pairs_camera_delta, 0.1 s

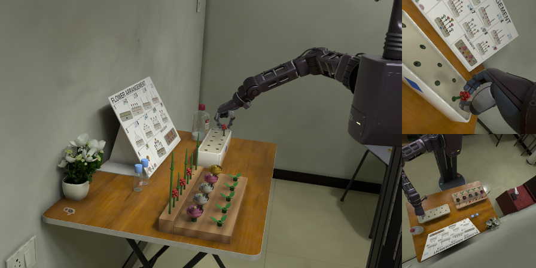R 96 -35 1764, -3 87 48, -98 -13 17, 22, tips 12 22 104, 20 57 105, 5 56 105, -8 34 52, -19 34 46. Base. Camera 616, 7 -95 -31

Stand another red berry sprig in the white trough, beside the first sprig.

position x=+0 y=-3 z=-1 grip=+7 thumb thumb_x=+0 thumb_y=-4 thumb_z=+0 index index_x=+0 index_y=+3 index_z=+0 middle middle_x=+0 middle_y=+4 middle_z=+0 ring ring_x=+0 ring_y=+0 ring_z=+3 little little_x=+1 little_y=-1 little_z=+2 | base forward=+0 left=+0 turn_left=+0.0
